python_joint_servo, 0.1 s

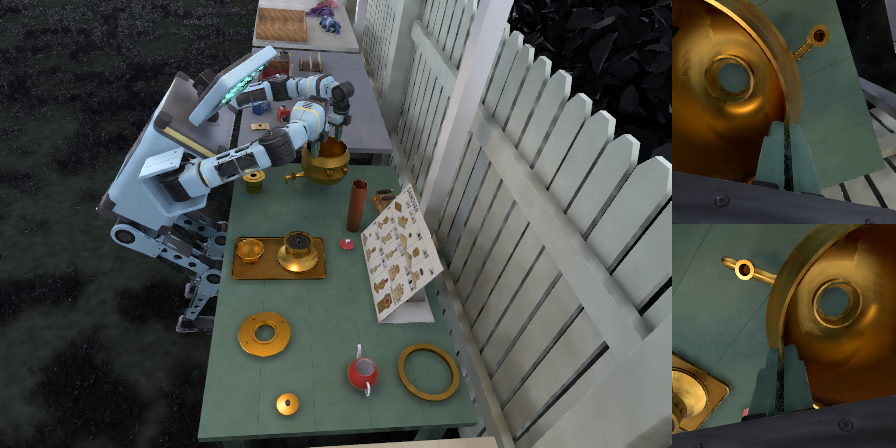R joints 148 -1 -99 69 -66 90 -75, 539 55 233, 0 0 -100, 61 79 0, 3. L joints 135 24 -82 64 93 -104 3, 644 191 231, 0 0 -100, 61 79 0, 3. Torso joints 271. Base. Camera 418 -1372 1155, 12 73 -67, 99 -8 9
right.servo_j([2.579, -0.009, -1.728, 1.203, -1.152, 1.566, -1.306])
right.gripper.move(0.003)
left.servo_j([2.354, 0.422, -1.437, 1.109, 1.623, -1.816, 0.047])
left.gripper.move(0.003)
torso.move(0.271)
base.move(0.000, 0.000, 0.000)

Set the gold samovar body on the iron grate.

right.servo_j([2.650, 0.014, -1.683, 1.222, -1.104, 1.637, -1.292])
right.gripper.move(0.000)
left.servo_j([2.448, 0.417, -1.455, 1.119, 1.696, -1.868, 0.078])
left.gripper.move(0.000)
